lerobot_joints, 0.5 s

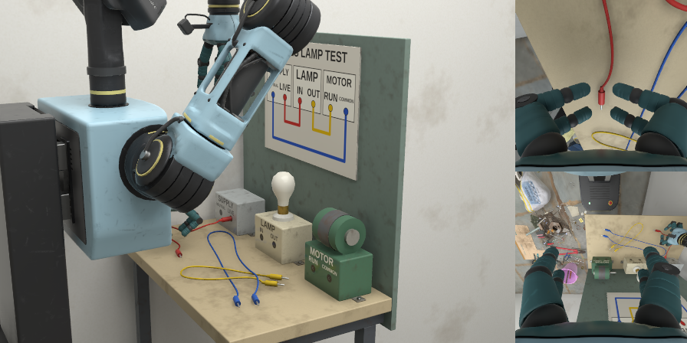R joints 145 14 -90 89 144 -102 -8, 285 15 477, 0 0 -100, 0 100 0, 112, tips 19 -66 131, 19 66 131, -19 66 131, -19 -66 131. L joints -29 65 16 120 -116 88 10, 338 406 39, 0 0 -100, 98 -19 0, 24, tips 19 20 109, 19 -20 109, -19 -20 109, -19 20 109. Torso joints 750. Base. Camera -307 -1123 635, 49 84 -25, 86 -50 0
{"right_j1.pos": 145.2, "right_j2.pos": 13.8, "right_j3.pos": -89.8, "right_j4.pos": 89.4, "right_j5.pos": 144.4, "right_j6.pos": -101.9, "right_j7.pos": -8.1, "right_grip.pos": 100, "right_thumb_x.pos": 18.6, "right_thumb_y.pos": -65.8, "right_thumb_z.pos": 131.2, "right_index_x.pos": 18.6, "right_index_y.pos": 65.7, "right_index_z.pos": 131.2, "right_middle_x.pos": -18.6, "right_middle_y.pos": 65.7, "right_middle_z.pos": 131.2, "right_ring_x.pos": -18.6, "right_ring_y.pos": -65.7, "right_ring_z.pos": 131.2, "left_j1.pos": -28.8, "left_j2.pos": 65.4, "left_j3.pos": 16.0, "left_j4.pos": 120.1, "left_j5.pos": -116.3, "left_j6.pos": 88.1, "left_j7.pos": 9.9, "left_grip.pos": 22, "left_thumb_x.pos": 18.6, "left_thumb_y.pos": 20.4, "left_thumb_z.pos": 108.9, "left_index_x.pos": 18.6, "left_index_y.pos": -19.9, "left_index_z.pos": 109.0, "left_middle_x.pos": -18.6, "left_middle_y.pos": -19.7, "left_middle_z.pos": 108.8, "left_ring_x.pos": -18.6, "left_ring_y.pos": 20.1, "left_ring_z.pos": 109.0, "t1.pos": 750.3, "forward.pos": 0.0, "left.pos": 0.0, "turn_left.pos": 0.0}

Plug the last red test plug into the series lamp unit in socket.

{"right_j1.pos": 145.1, "right_j2.pos": 13.8, "right_j3.pos": -89.8, "right_j4.pos": 89.6, "right_j5.pos": 144.4, "right_j6.pos": -101.8, "right_j7.pos": -8.0, "right_grip.pos": 100, "right_thumb_x.pos": 18.6, "right_thumb_y.pos": -65.8, "right_thumb_z.pos": 131.2, "right_index_x.pos": 18.6, "right_index_y.pos": 65.7, "right_index_z.pos": 131.2, "right_middle_x.pos": -18.6, "right_middle_y.pos": 65.7, "right_middle_z.pos": 131.2, "right_ring_x.pos": -18.6, "right_ring_y.pos": -65.7, "right_ring_z.pos": 131.2, "left_j1.pos": -24.6, "left_j2.pos": 65.1, "left_j3.pos": 5.2, "left_j4.pos": 118.3, "left_j5.pos": -124.1, "left_j6.pos": 83.7, "left_j7.pos": 13.5, "left_grip.pos": 27, "left_thumb_x.pos": 18.6, "left_thumb_y.pos": 23.4, "left_thumb_z.pos": 108.9, "left_index_x.pos": 18.6, "left_index_y.pos": -22.9, "left_index_z.pos": 109.0, "left_middle_x.pos": -18.6, "left_middle_y.pos": -22.7, "left_middle_z.pos": 108.9, "left_ring_x.pos": -18.6, "left_ring_y.pos": 23.1, "left_ring_z.pos": 109.0, "t1.pos": 751.3, "forward.pos": 0.0, "left.pos": 0.0, "turn_left.pos": 0.0}
